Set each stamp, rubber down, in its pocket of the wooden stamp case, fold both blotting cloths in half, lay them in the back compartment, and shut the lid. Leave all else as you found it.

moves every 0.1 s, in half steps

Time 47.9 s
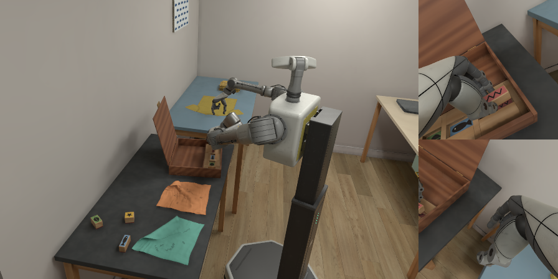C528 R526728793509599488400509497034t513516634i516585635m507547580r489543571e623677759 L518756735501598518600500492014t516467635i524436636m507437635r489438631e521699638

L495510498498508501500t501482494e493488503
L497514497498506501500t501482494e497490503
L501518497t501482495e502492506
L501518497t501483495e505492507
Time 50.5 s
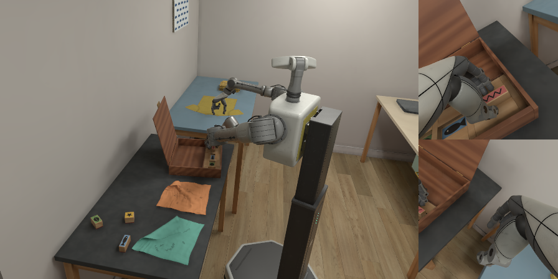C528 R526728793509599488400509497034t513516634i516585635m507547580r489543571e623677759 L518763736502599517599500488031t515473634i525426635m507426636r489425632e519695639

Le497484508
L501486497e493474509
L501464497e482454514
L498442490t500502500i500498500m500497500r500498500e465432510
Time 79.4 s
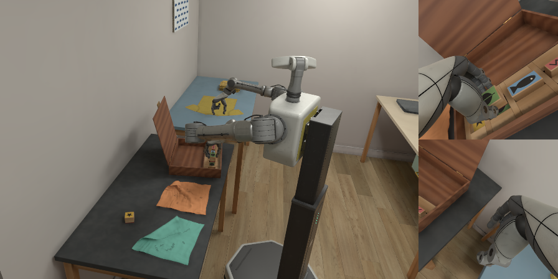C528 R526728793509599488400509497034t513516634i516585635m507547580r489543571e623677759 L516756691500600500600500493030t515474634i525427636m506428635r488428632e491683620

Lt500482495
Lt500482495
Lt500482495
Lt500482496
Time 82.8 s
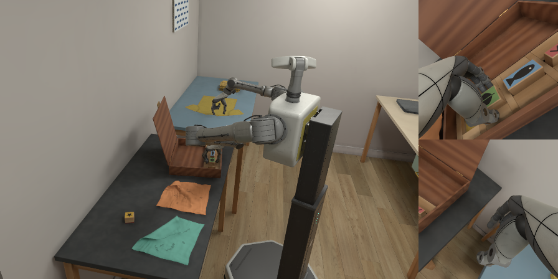C528 R526728793509599488400509497034t513516634i516585635m507547580r489543571e623677759 L515764690499600500599501490046t513481634i525419636m507420635r488419632e492687619

Li500499500
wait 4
L501496497
L501484497
L499460498
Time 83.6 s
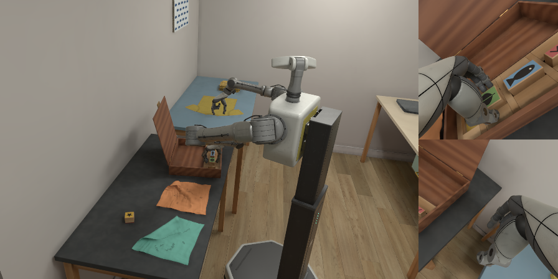C528 R526728793509599488400509497034t513516634i516585635m507547580r489543571e623677759 L515763690499600500599501490046t513480634i525418636m507418635r488418632e492687619

L493440488t500503500i500497500m500497500r500497500
L477430466500498500500t499506500i500494500m500493500r500493500e465458474
L459440444t499509500i500491500m500491500r500491500e454458452
L444464424500496500500e448470429
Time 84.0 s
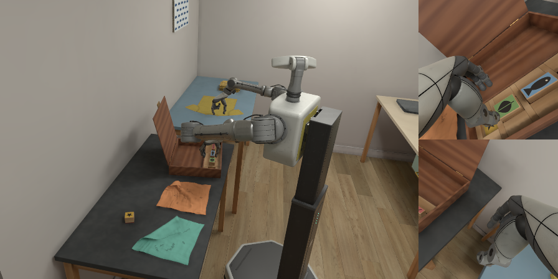C528 R526728793509599488400509497034t513516634i516585635m507547580r489543571e623677759 L512751686499600500600501491054t513484634i525414636m507414635r488413632e485679613

L434488411500494500500e451482415
L430498406500494500500e456484406
L430500406498494501500e461482404
L432500407e467482401
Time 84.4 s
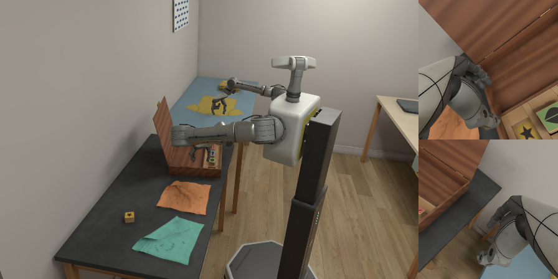C528 R526728793509599488400509497034t513516634i516585635m507547580r489543571e623677759 L498749668499600501600501494064t512489634i525409636m507409635r488408632e475676593

L432498407498496501500e470476400
L432498407499494498500e477472401
L430498406500494500500e484474396
L430498406500494500500e491474397
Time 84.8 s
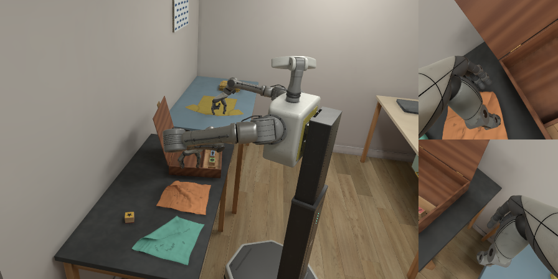C528 R526728793509599488400509497034t513516634i516585635m507547580r489543571e623677759 L484748650500600500600500498064t512489634i525409636m507409635r488408632e470670571

L430498408500494500500e496470399
L432498407500494500500e502468403
L432498407e508468407
L430498408500496500500e513466408
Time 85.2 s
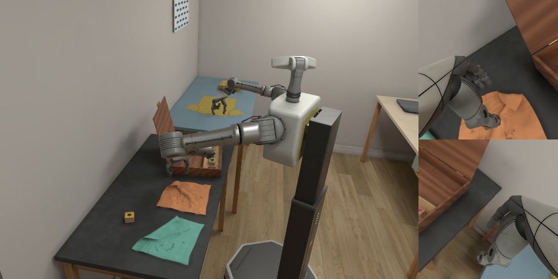C528 R526728793509599488400509497034t513516634i516585635m507547580r489543571e623677759 L469748631500600500600500501064t512489634i525409636m507409635r488408632e470664550

L430498406500494500500e518468410
L431498405500494500500e522472419
L432498407500494500500e523470427
L430498408501494502500e526472433
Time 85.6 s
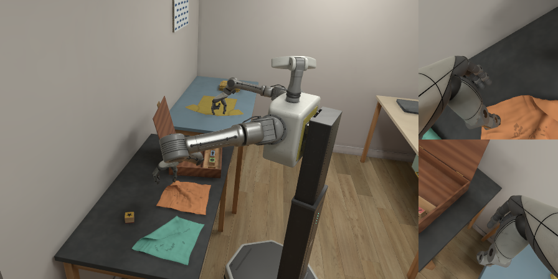C528 R526728793509599488400509497034t513516634i516585635m507547580r489543571e623677759 L452748609500600500600500505064t512489634i525409636m507409635r488408632e474656532

L430498408501494502500e527474436
L430498406e527474441
L432498407500496500500e526472450
L432496407500494500500
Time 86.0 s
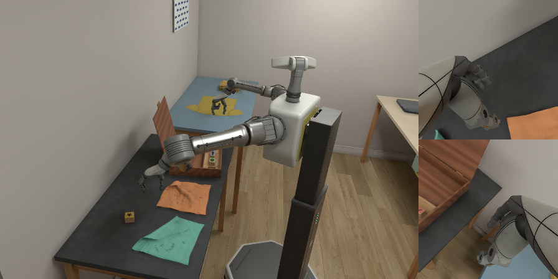C528 R526728793509599488400509497034t513516634i516585635m507547580r489543571e623677759 L437748590500600500600500509064t512489634i525409636m507409635r488408632e480650518

L433496409501494502500
L431498410499494503500
L434502411
L438512416500494500500e507496491
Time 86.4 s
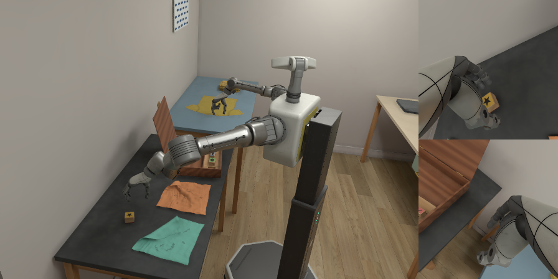C528 R526728793509599488400509497034t513516634i516585635m507547580r489543571e623677759 L425748574500600500599500512064t512489634i525409636m507409635r488408632e485647511

L452526433
L473538462
L492538486
hold
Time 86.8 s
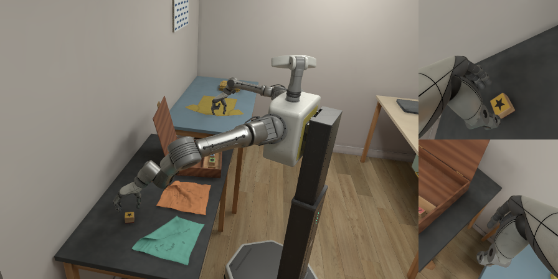C528 R526728793509599488400509497034t513516634i516585635m507547580r489543571e623677758 L416755562500600500599500514064t512489634i525409636m507409635r488408632e485650511

L503502501
hold
hold
hold
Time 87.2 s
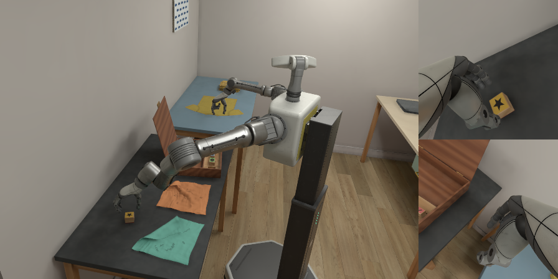C528 R526728793509599488400509497034t513516634i516585635m507547580r489543571e623676758 L416756563500600500599500514064t512489634i525409636m507409635r488408632e485650511

hold
L503500501
L503500503
hold
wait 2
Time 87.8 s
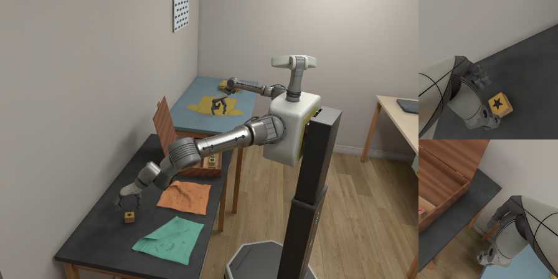C528 R526728793509599488400509497034t513516634i516585635m507547580r489543571e623676758 L416756563500600500599500514064t512489634i525409636m507409635r488408632e485651511

L500514500t501496500i500502500m500503500r500503500
L500530500i500504500m500504500r500504500
L500542500
L500542500t500497500i500501500m499500500
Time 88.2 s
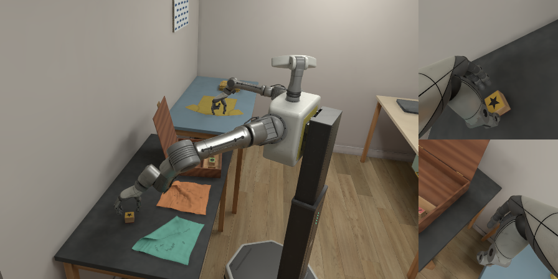C528 R526728793509599488400509497034t513516634i516585635m507547580r489543571e623676758 L416760563500600500599500514059t513486634i525411636m507412635r488411632e484654512

L500540500501500502500t501491500i500503500m500502500
L499532498t500499500i500501500m500501500
L502518499t500494500i500505500m500503500
Lt499504500i500500499m500500501
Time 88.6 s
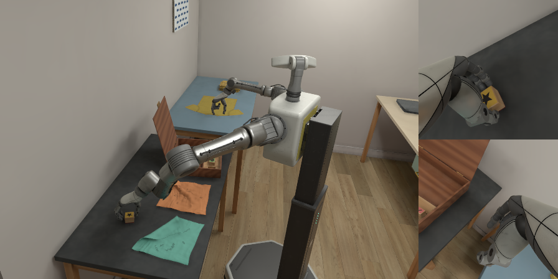C528 R526728793509599488400509497034t513516634i516585635m507547580r489543571e623676758 L415769563500600500599500514052t513482634i525414636m507414635r488412632e483660514

Li500499500m500499500
Lt500499500i500502500m500501500r500502500
Lt501496500i500505500m500506500r500505500
Lm500505500r500505500
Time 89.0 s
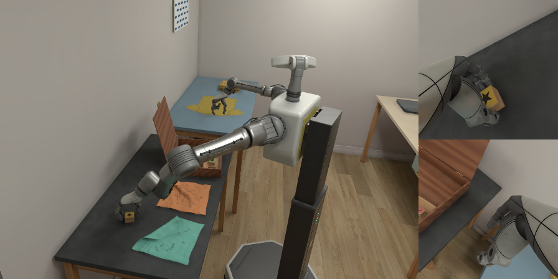C528 R526728793509599488400509497034t513516634i516585635m507547580r489543571e623676758 L415769563499600500599501514049t513481634i525417636m506415635r488414632e483660514

Lt501496500i500505500m500505500r500505500
Lt501496500i500505500m500505500r500506500
Li500505500m500505500r500506500
Lt500501500i500501500m500505500r500506500
